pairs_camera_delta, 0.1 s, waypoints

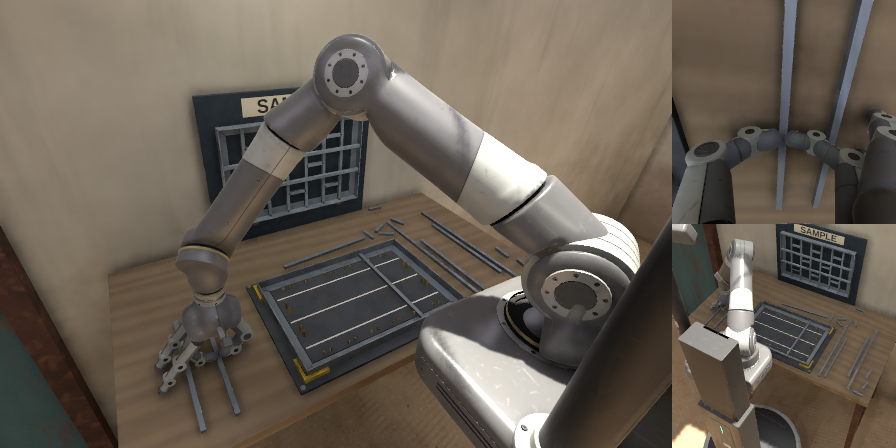R -260 292 793, -9 86 51, -87 19 -47, 3, tips 0 -15 156, 30 111 167, 0 11 159, -30 111 168. Base. Camera 680, 3 -85 -53

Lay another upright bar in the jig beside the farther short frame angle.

position x=+2 y=-6 z=-3 rotation rx=+0.2 ry=+0.2 rz=-0.2 grip=-3 thumb thumb_x=+0 thumb_y=+13 thumb_z=-7 index index_x=+0 index_y=-8 index_z=+5 middle middle_x=+0 middle_y=-22 middle_z=-15 ring ring_x=+0 ring_y=-8 ring_z=+5 | base forward=+0 left=+0 turn_left=+0.0
